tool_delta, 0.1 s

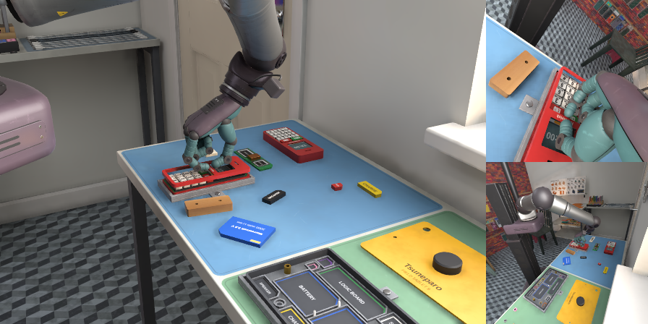R -63 424 894, 0 100 0, -92 0 -38, 0, tips 17 35 106, 19 55 108, 7 45 63, -10 43 56, -22 42 51. Base. Camera 450, 0 41 91, 100 0 0

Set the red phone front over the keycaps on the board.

R500500506t501507496i501493496m500500500r500500500l500500500 B500500500
